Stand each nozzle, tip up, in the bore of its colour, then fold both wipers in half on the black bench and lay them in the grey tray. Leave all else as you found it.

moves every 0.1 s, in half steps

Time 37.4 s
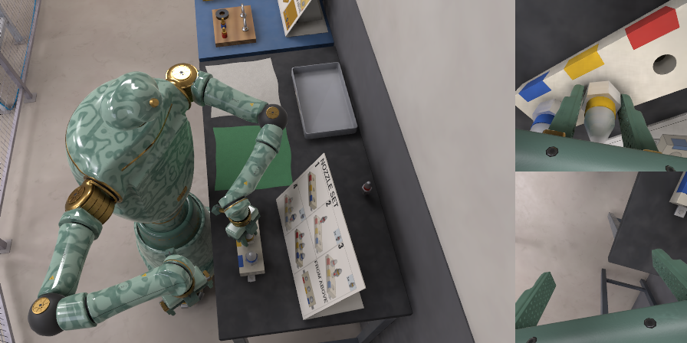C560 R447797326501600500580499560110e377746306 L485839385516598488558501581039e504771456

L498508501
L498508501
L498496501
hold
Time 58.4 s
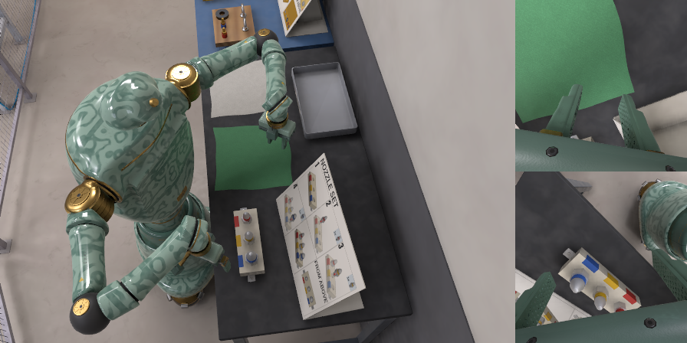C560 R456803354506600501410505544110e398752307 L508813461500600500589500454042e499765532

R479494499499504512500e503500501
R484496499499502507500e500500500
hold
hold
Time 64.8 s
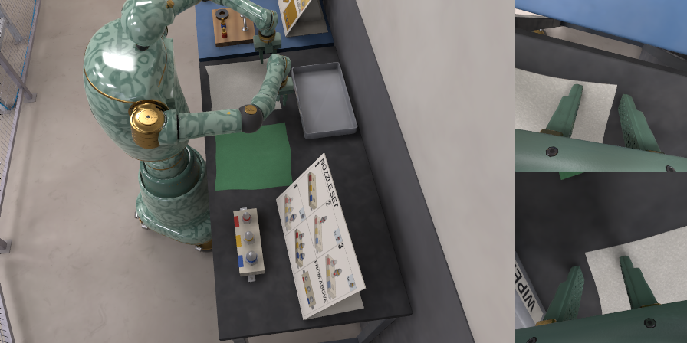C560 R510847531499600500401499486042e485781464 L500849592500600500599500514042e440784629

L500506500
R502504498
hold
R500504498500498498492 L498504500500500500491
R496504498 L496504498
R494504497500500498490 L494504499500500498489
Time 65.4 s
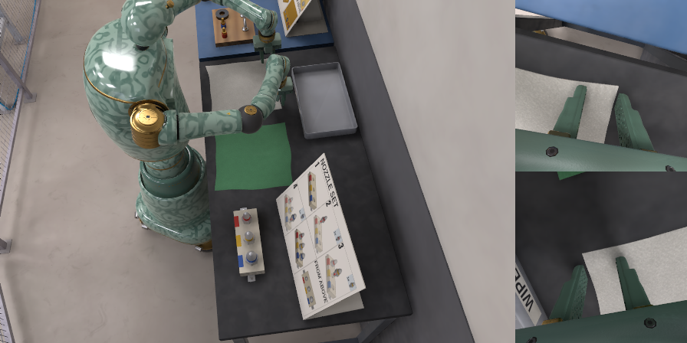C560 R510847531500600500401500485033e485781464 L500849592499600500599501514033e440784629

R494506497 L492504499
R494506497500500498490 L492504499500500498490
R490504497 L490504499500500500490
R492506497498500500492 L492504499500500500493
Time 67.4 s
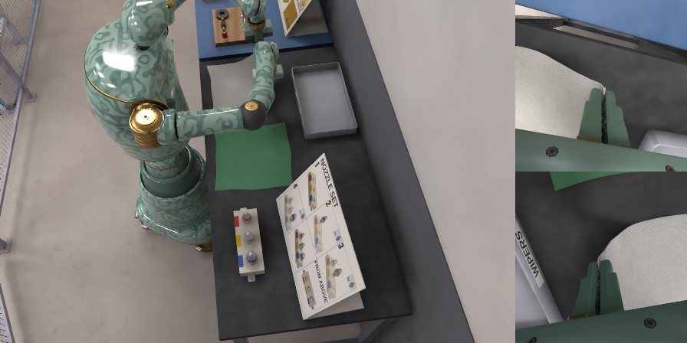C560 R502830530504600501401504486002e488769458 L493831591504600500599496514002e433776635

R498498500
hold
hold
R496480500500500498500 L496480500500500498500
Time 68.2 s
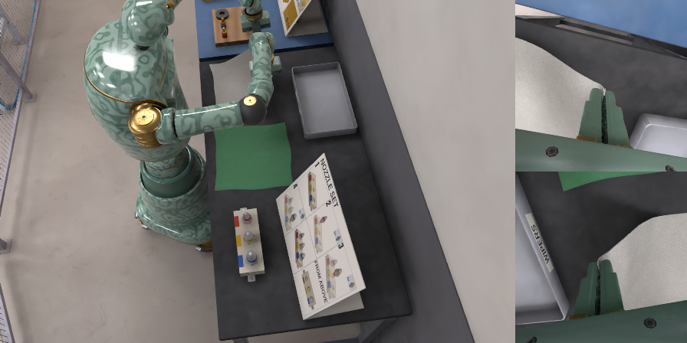C560 R501816530509600501401509487002e488759457 L492817590509600501599491513002e432770636

R512384503502500486500 L512384499504500486500
R520386502502502486500 L522384501502500486500
R530386503502502484500 L530386501502502486500
R538388504502502482500 L538388502502502484500
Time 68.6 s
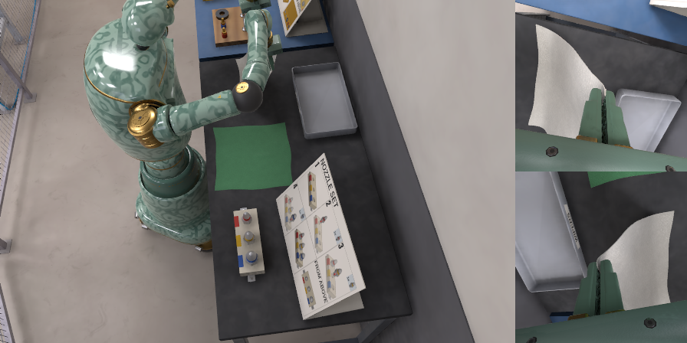C560 R505791531519598503403519488002e485744458 L496793590519598502597481513002e434759635

R536400506502500484500 L536402504502502484500
R504458500501500492500 L504458500
R464520496500500502500 L466520496500500500500
R437564491499500508500 L438564493499500508500
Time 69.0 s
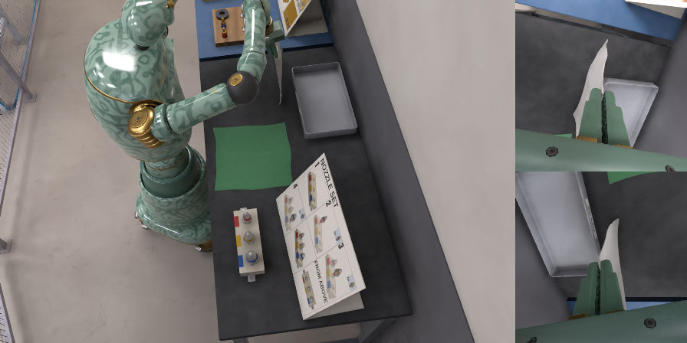C560 R506782531525597503404525488002e483737458 L497783590525597503596475512002e434755635

R427578490499500510500 L428578492499500510500
R423580489499500510500 L424580491499500510500
R423576489499500510500e510534497 L423576491499500510500
R423572491499500508500e510536499 L423574491499500510500
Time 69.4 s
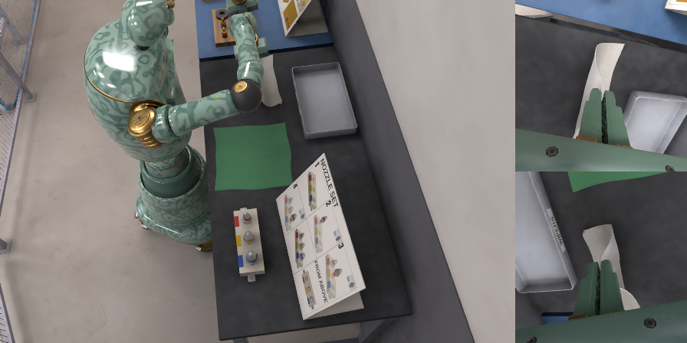C560 R491798529519598503403519488002e486743455 L482799589519598502597481512002e425762640

R423572491499500508500 L423574491499500508500
R423570489497500508500 L424572491499500508500
R425568489497500508500 L427568490499500508500
R441554491 L441554491499500506500
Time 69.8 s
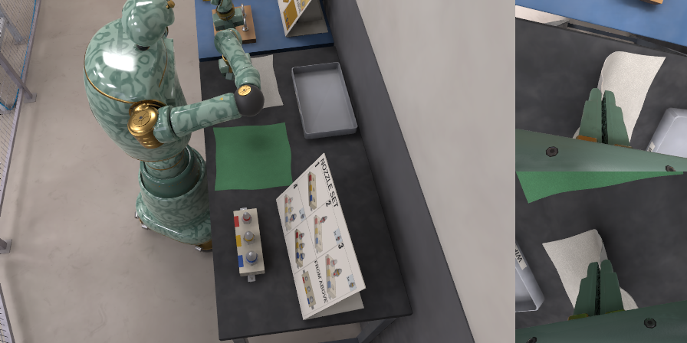C560 R475813527514599501402514488002e487750457 L467815587514599502598486512002e415766643

R458538495500500504500 L460538495500500504500
R478520498 L480520498
hold
hold
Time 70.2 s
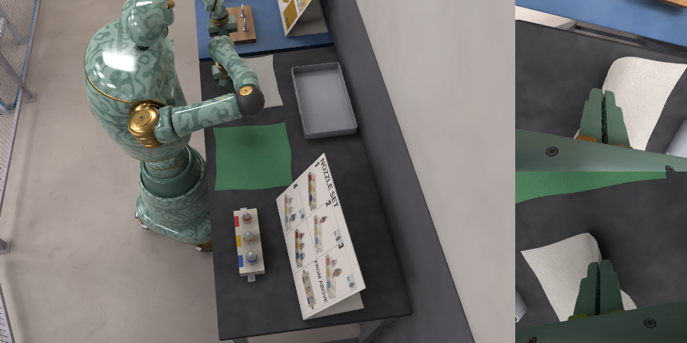C560 R469819527512599501402512488002e487752459 L461820586512599502599488512002e412768643

hold
hold
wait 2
R514500504502500502500 L512500503500500502500
R531500510501500506500 L527500509499500506500
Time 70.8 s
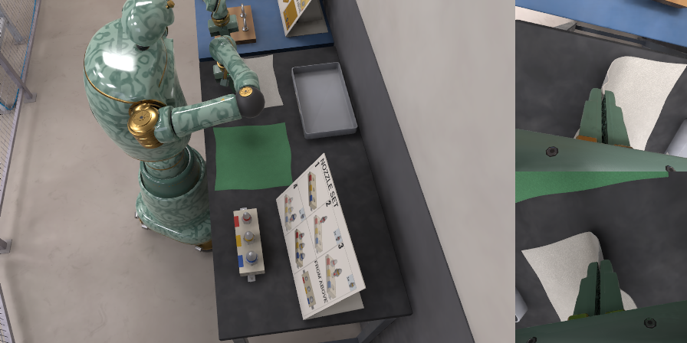C560 R471819527511599502401511488002e487753458 L463820587511599502599489512002e413768643

R555502516499500510500 L553502516499500510500
R574506523499500512500e504534502 L574506521499500512500
R588514526499500512500e503546508 L586514524497498512500
R592524523501500510500e500544516 L590522522499498508500
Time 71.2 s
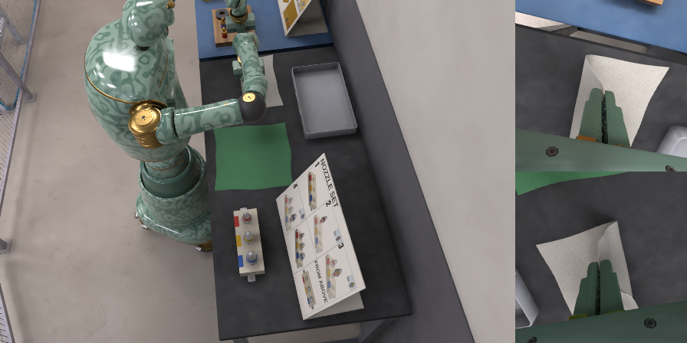C560 R487821532502600500401502488002e488760459 L478822591502600500599498513002e422769640

R585540518e498546518 L585538518500500504500
R575554513502500502500 L577552513500500502500
R557560509500500500500 L559558509
R544558505 L543556507
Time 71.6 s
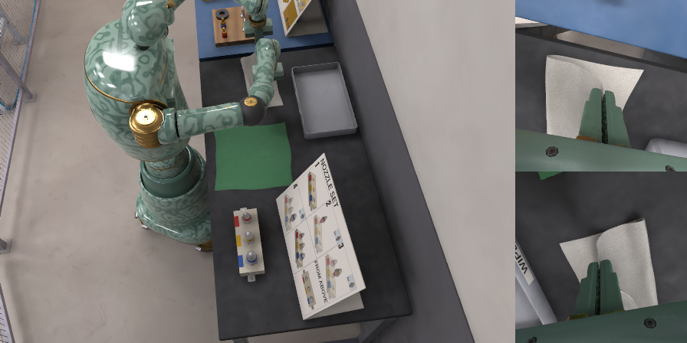C560 R502832534499600500401499488002e487770463 L493833594499600500599501513002e433775635

R532556504 L532556506
R524554503 L526556505
R518548500 L520548504
R514538502500500498518 L514538502500500498518
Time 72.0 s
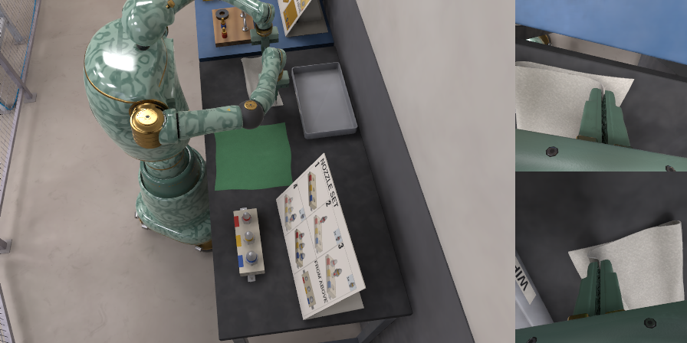C560 R506842534499600500401499488002e486777466 L497843595500600500599500513002e436780632

R514520502 L514520502
R518506502500500500517 L518506502500500500513
R528500503 L528500503
R536502504502500500504 L538500504500500500504
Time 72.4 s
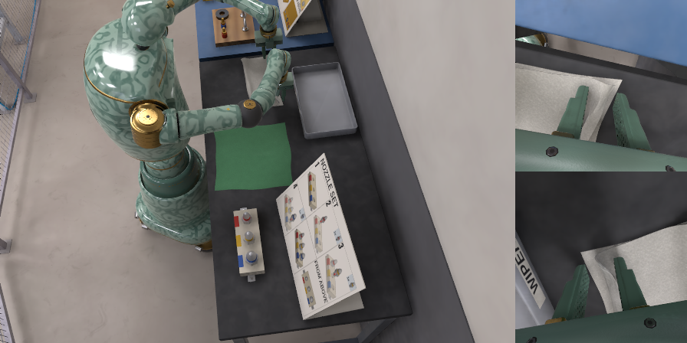C560 R512844535499600500401499488034e485779468 L502846596499600500599501513034e439782630

R543500507 L544498505
R544496505500500498500 L542496505500500498500
R526496503 L526496503
R510498501
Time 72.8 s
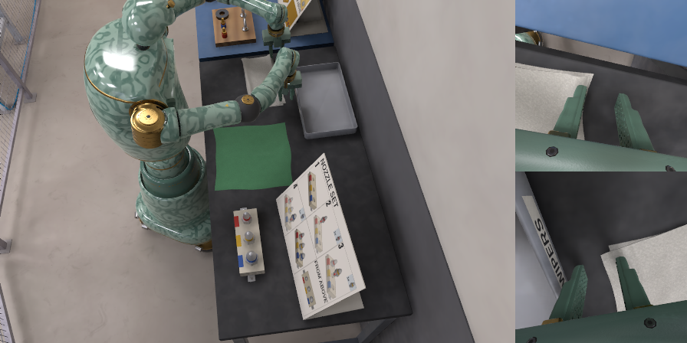C560 R519844536500600500401500488034e483780473 L509846597500600500599500513034e444783626

L500498498
hold
R498496500 L500496500
R498482500 L498482500
R496464500500500500504 L496464500500500500504
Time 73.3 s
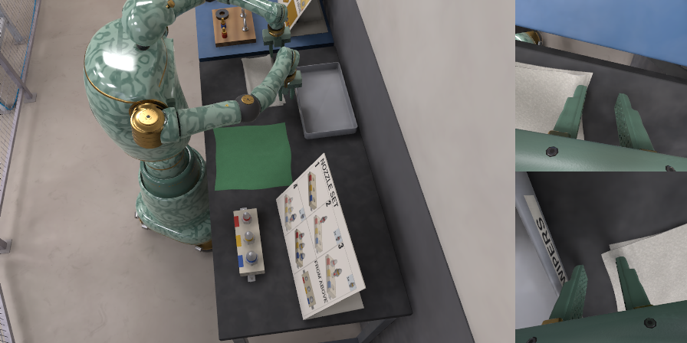C560 R519844536500600500401500488034e483779473 L510845597500600500599500513034e444782626

R482444498 L482446496
R462438496 L462438496
R430458494 L433458490
R404488491 L407488487
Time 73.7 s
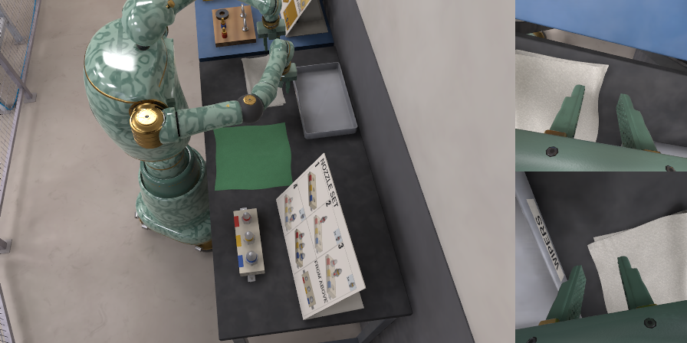C560 R511833535500600501401501488038e486773467 L502834595501600500599499513038e439777631

R392506490 L395506484
R394514490e507490477 L397514484
R412524492e503500488 L413526486
R432536494 L433538490502500502500
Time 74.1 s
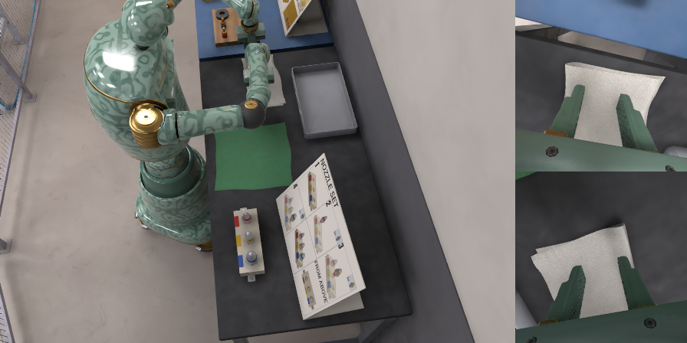C560 R491835534501600501401501488038e487772462 L482837592501600500599499513038e427776638

R460542495 L460542493
R480538498 L482538496500500502500
R492524499 L492524497
hold
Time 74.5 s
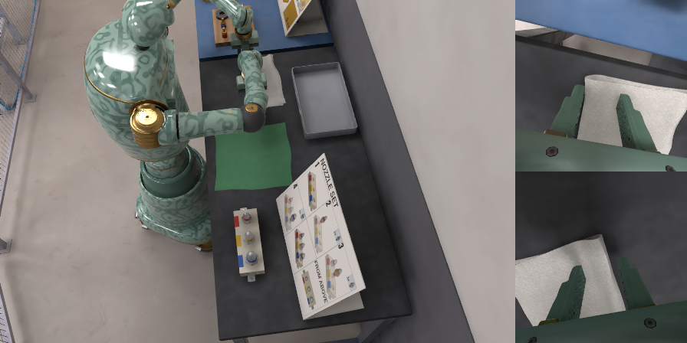C560 R486843533500600500401500488038e487777461 L477844591500600500599500513038e424779639

R498500500
hold
R500500498 L498500500
R501504492 L491504493
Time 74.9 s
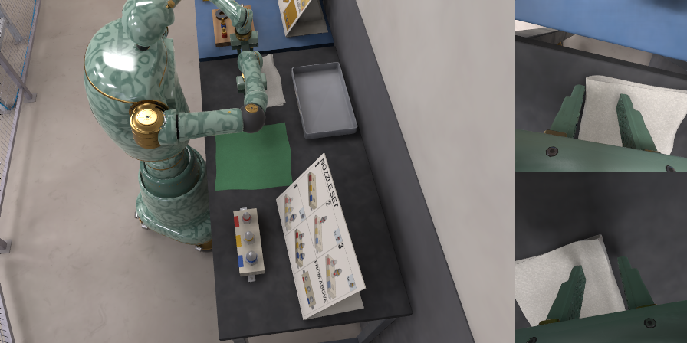C560 R486843533500600500401500488038e487777461 L477845591500600500599500513038e424779639

R502508486 L481508488
R501516488 L485514490
R501520494 L494520495
R500518498 L498516498
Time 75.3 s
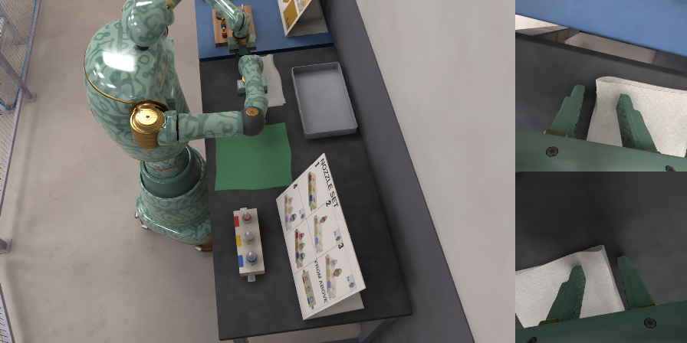C560 R486847531500600500401500488038e487779460 L474848589500600500599500513038e423780639

R500510500 L500508500
R498506500 L500504500
R500508500500500500491 L500506500500500500491
R502506500 L504504500
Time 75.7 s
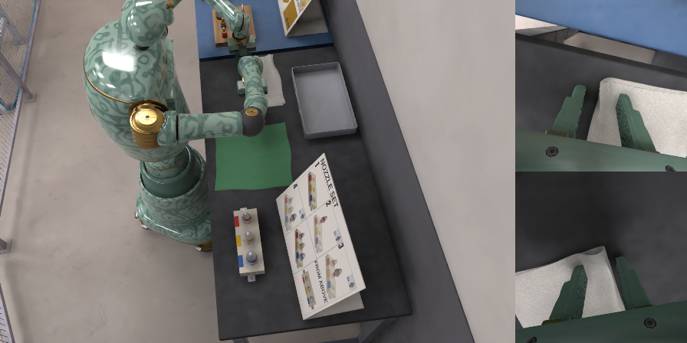C560 R486847531501600501401501488034e487780460 L474848590501600501599499513036e423781639

R506506501500498502485 L508504501500500502483
R506504501 L508504501
R508504501500500502491 L508504503500500500491
R510506501 L510504503
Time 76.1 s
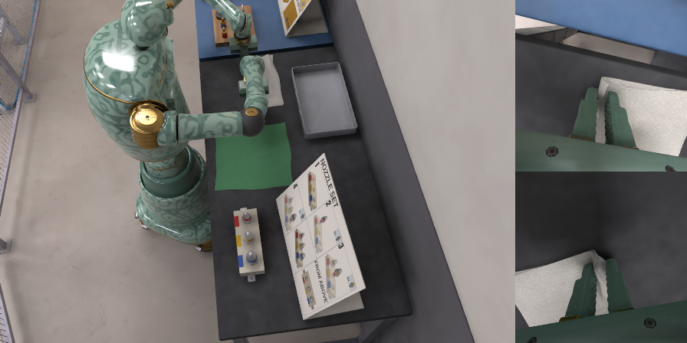C560 R487847531500600500401500487012e487780460 L476848590500600501599499512010e424781638

R512506501500500500494 L512504501498500500495
R514504502500500500494 L514504502498500500495
R514504502500500500495 L514504504500500500500
R512504501500500500495
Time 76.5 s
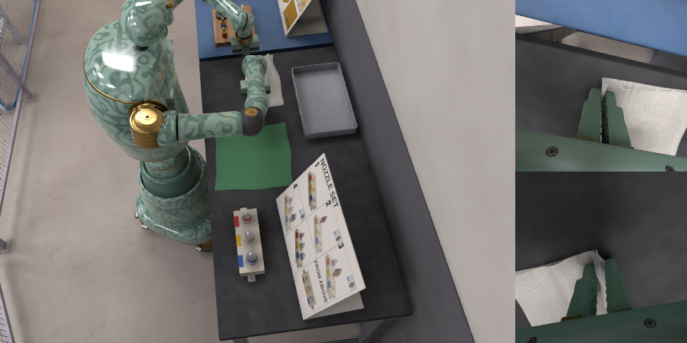C560 R489847532499600500401499487011e487780460 L478848590500600500599500513004e425781638

R508506499500500498495
hold
hold
R506506499498500500500
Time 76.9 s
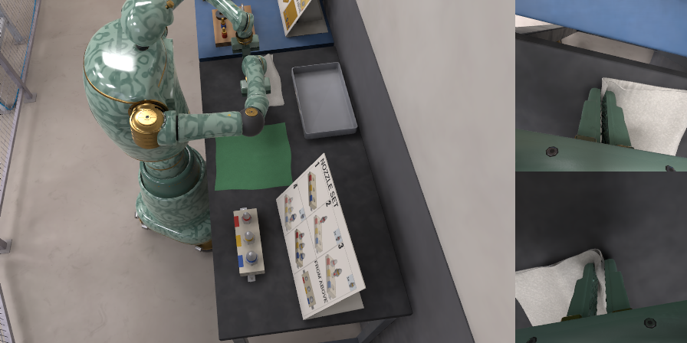C560 R489847532500600501401500487010e487780460 L478848590500600500599500513004e425781638

hold
hold
R510488499500500498500 L510488499
R514468498 L518468498
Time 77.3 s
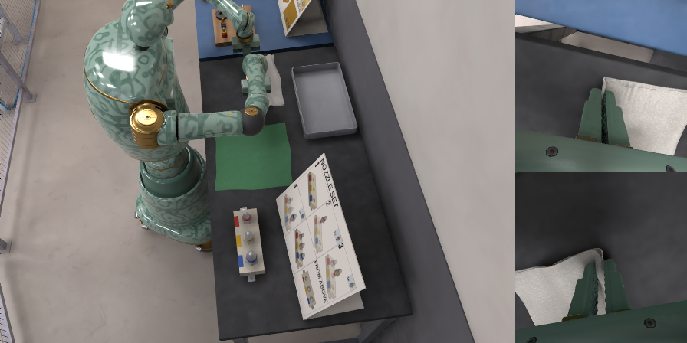C560 R490845532500600500401500487009e487779460 L479847590500600500599500512003e426781638

R521440496500500496495 L527438495500500498500
R523414493501500494500 L529414493500500496500
R527402489501500494500 L534400488501500494500
R532402484501500494500 L540400482501500494500
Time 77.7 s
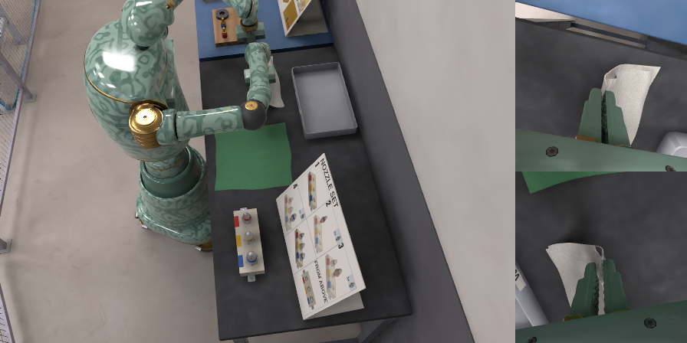C560 R496828530504600501401504487007e488769458 L486829588504600500599496513003e430775637

R541404475501500494500 L547404475501500492500
R546410465499500492500 L550412465501500490500
R554420454499500488500 L556420452501500490500
R561430445502500486500 L563430443503500488500
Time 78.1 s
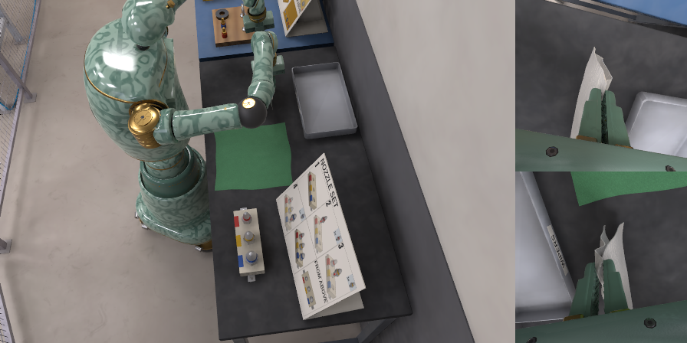C560 R506810522511599501401511487007e489756451 L497811580510599501599490513003e441768632

R571442440502500486500 L573442440504500484500
R583452441502500484500 L583452441502500482500
R594466454502502480500 L594466452500500480500
R604478468502502478500 L603478465501500478500
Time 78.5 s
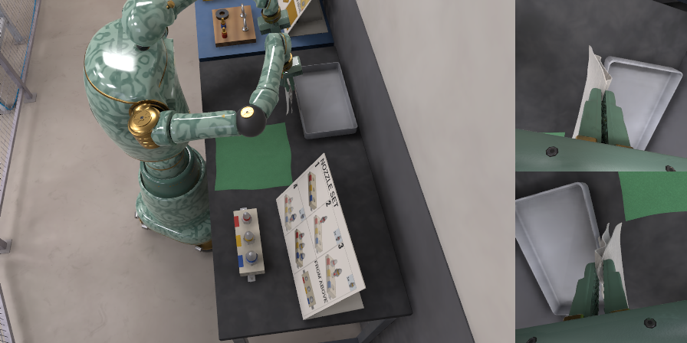C560 R524800511523597503403523488007e488753441 L516802569522597503597478512003e454763620

R611488482503500476500 L611488480503500476500
R614496491503500476500 L616496491503500476500
R615502497503500476500 L615502497503500474500
R615504501503500474500 L615504501503500474500
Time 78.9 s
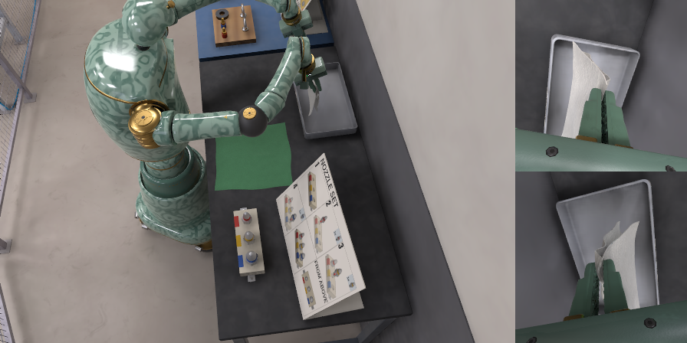C560 R548800509538593504408538489007e489758445 L540801567537593505592462512003e463766609

R614504503503500474500 L617504501503500474500
R614506505503500474500 L617504501503500474500
R612508505503500476500 L612510503503500474500
R604516504502500478500 L604518504503500476500
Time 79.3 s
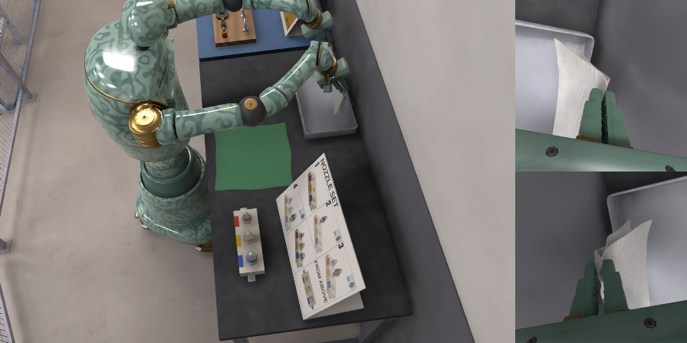C560 R572801509551586506415552489007e488762457 L563803567551586506585449511003e470769595

R566546504 L568548504502500486500
R520580500500500496500 L524582501500500498500
R482590498499500506500 L482592498499500506500
R454582495499500512500 L456582497499500510500
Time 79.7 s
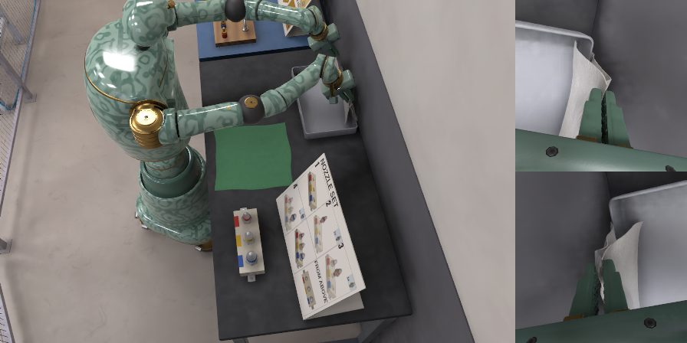C560 R576815509553585506416553490007e487769464 L568816566552585506585448511003e472775588

R438568493498500516500e509530441 L440568497498500514500e480532538
R431562490498500518500 L432564494498500516500
R429560490498500518500 L430560494498500518500
R428560492498500518500 L430560494498500518500
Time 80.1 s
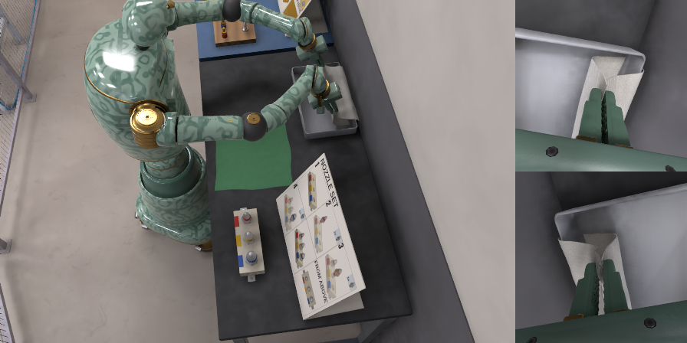C560 R561830507542590505410543489007e488775452 L553831565541591505590458512003e467782596

R430560492498500518500 L430558494498500518500
R433556490498500518500 L432558494498500518500
R443548491498500516500 L444548496498500516500
R456534495499500512510 L458534495499500512513
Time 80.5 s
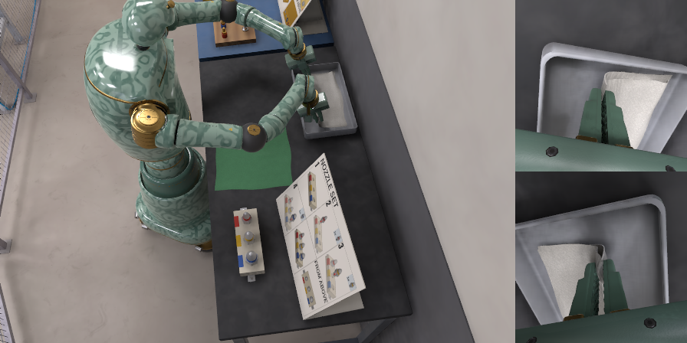C560 R549841505532595503406532488007e488781446 L540842564531595504594469512003e463788601

R472518497499500508509 L474518497
R486506498502500504521 L484508498500500502517
R492500499 L490500499
R492500499500500500500 L492498499
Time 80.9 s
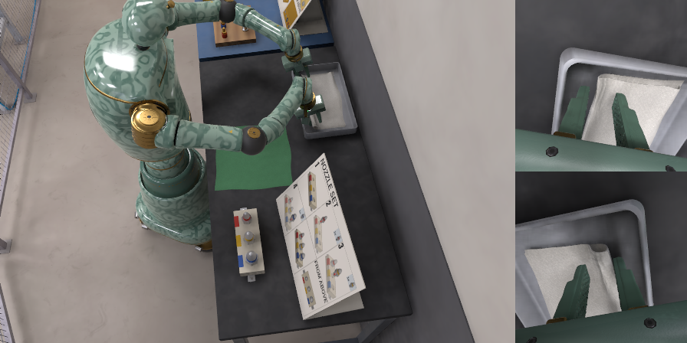C560 R546842505530595504405530488028e487782444 L537844564530595504595470512028e462789603

hold
hold
hold
R498480500 L498482500
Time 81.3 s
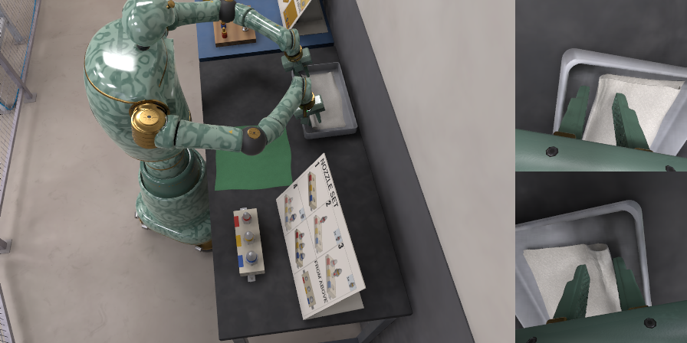C560 R545842504530595503405530488028e487782444 L537844564529596504595470512028e462789603

R498458500 L498462500
R498430498e507456493 L498432500
R497414494500500502514 L495416493500502502514
R486418468500502504500 L486418468499502506500
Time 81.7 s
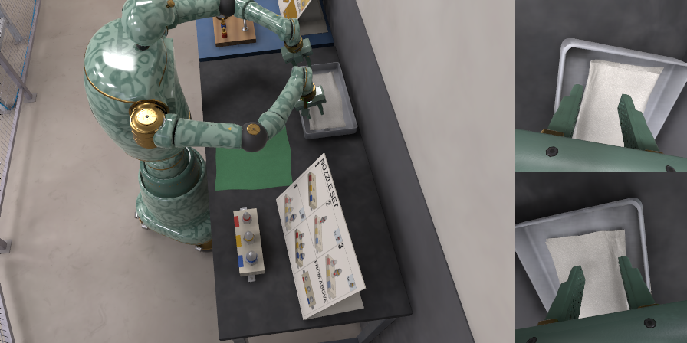C560 R545827504529596504405529488042e488774442 L536829563529596503595471512042e463783604

R471442436499504510500 L473440441499502510500
R460474411500506514500 L463472415501502512500
R455500400500508516500 L459498405500502514500
R452514396498508516500 L457512398498504516500
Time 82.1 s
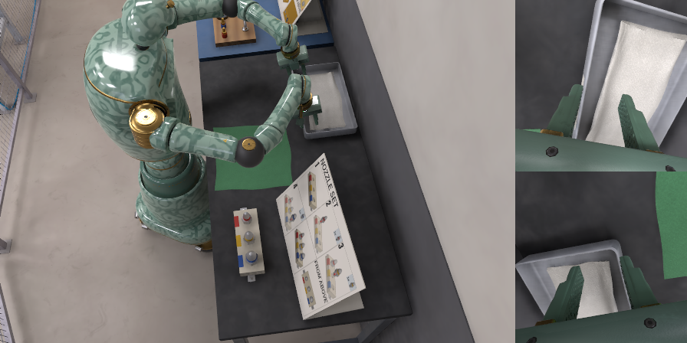C560 R537823485521598502403521493042e486770426 L529825545520598503597479511042e468778597

R451516396498508516500 L457514398498504516500
R452516396498508516500 L455514400498502516500
R452516396498508518500 L455514400498502516500
R452516396498508518500 L455514400498504516500
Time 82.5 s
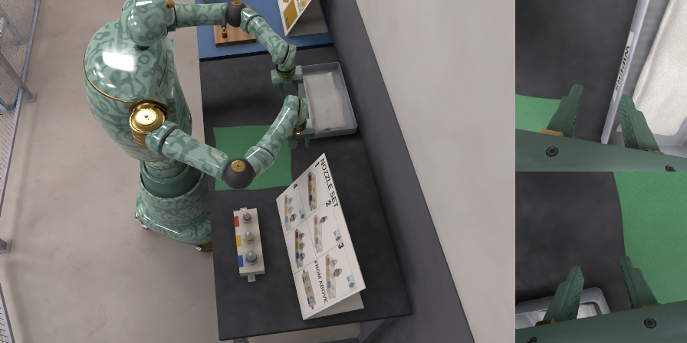C560 R527826464510599501401510498042e479770408 L520828524509600501599491509042e472777583

R453518400498506516500 L459516405498504514500
R458528413500506514500 L463526417499502512500
R466538430501506512500 L471538434499502510500
R477552453499504508500 L481550458
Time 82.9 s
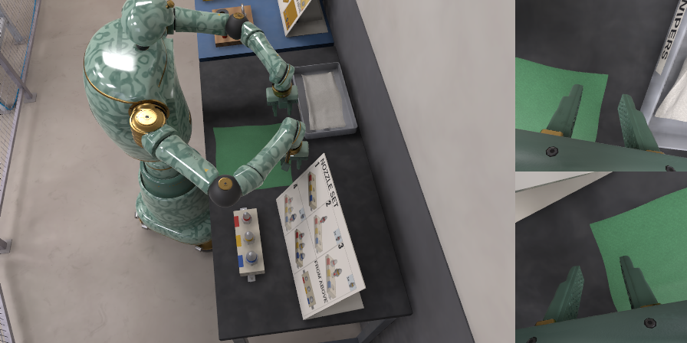C560 R519833447501600501400501502042e470772395 L514835507501600500600499507042e474779569

R487562472 L489560477498500504500
R493558489 L495556489
R496544496500500502500 L498542496
R498524500 L500522500
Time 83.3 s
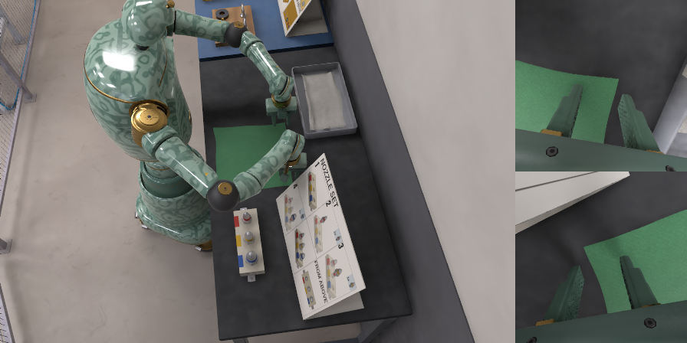C560 R518844445500600500400500502042e468777394 L513845505500600500600500507042e472786565

hold
hold
hold
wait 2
R500502496 L500504500
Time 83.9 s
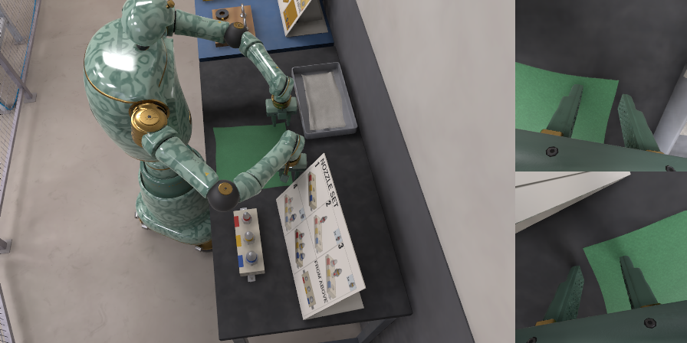C560 R518844445500600500400500502042e468778394 L513846505500600500600500507042e472787565

R499506492 L504514500
R499510490 L504518500
R499516494 L502512500
R500516500 L500508500
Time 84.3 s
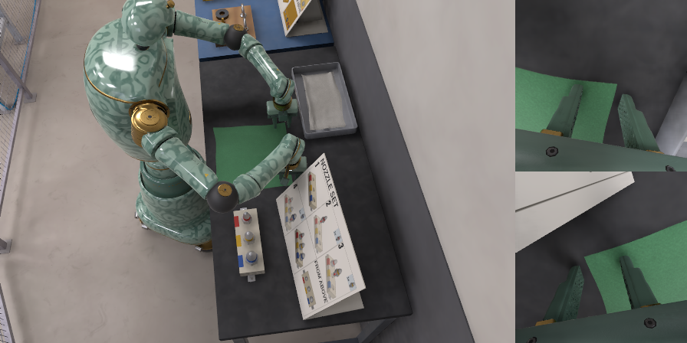C560 R518847443500600500400500502042e467779394 L514849505500600500600500507042e472788564

R500510502 L500506500
R498508500 L500506500
hold
R498506502500500500491 L498506500500500500492
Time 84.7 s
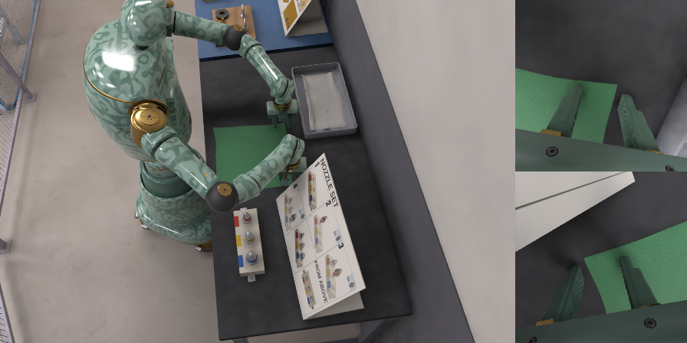C560 R518847443500600500400500502042e467779394 L513849505500600500600500507041e471788564

R494506501 L494506499
R492504501500500498484 L494506501500500498490
R494504499 L492506501500500500500
R494506499500500498490 L494506501500500500490
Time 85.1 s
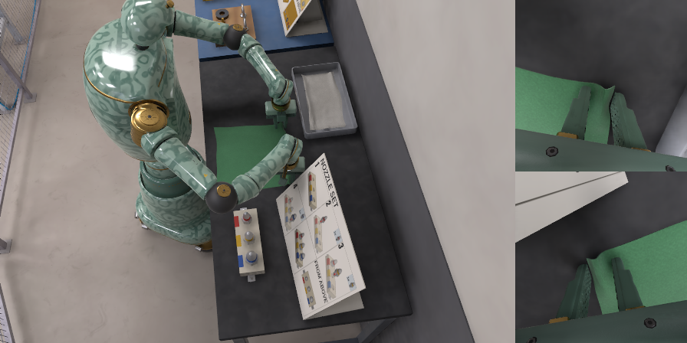C560 R517847443500600500400500502025e466779393 L512849505500600499600500507024e471789564

R490506499500500500490 L490506501500500500490
R492504499500500500492 L492506501502500500493
R490504501 L490506503502500500500
R492506499500500500495 L492504501500500500495
